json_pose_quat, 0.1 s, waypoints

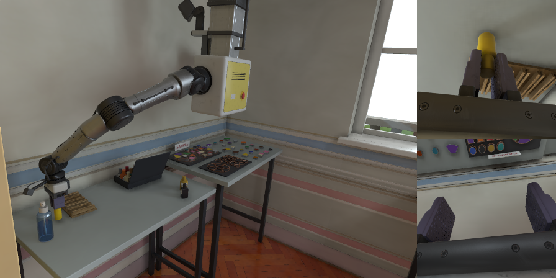R 281 -301 1419, 0 0 -100, 0 100 0, 94. L 330 697 907, 0 -1 -100, 99 -15 0, 17. Base. Camera -643 1210 1476, 48 -84 -26, -85 -52 7
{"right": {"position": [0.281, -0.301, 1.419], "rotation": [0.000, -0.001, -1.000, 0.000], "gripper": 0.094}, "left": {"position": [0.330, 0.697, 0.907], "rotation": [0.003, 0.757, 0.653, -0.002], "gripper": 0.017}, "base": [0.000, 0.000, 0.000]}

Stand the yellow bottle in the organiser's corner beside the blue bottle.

{"right": {"position": [0.281, -0.300, 1.419]}, "left": {"position": [0.338, 0.641, 0.979], "rotation": [0.004, 0.758, 0.652, 0.001], "gripper": 0.000}}
